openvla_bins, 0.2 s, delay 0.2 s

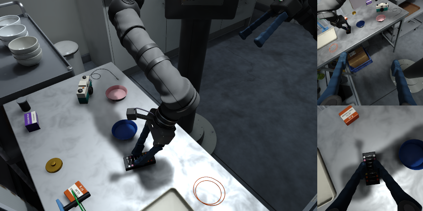R -60 157 700, -46 72 53, -30 -68 67, 20. L 317 -233 784, -69 66 30, -3 -44 90, 124. Camera 1493, 0 -70 -71

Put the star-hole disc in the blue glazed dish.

128 128 128 128 128 127 30 128 128 128 128 128 128 255
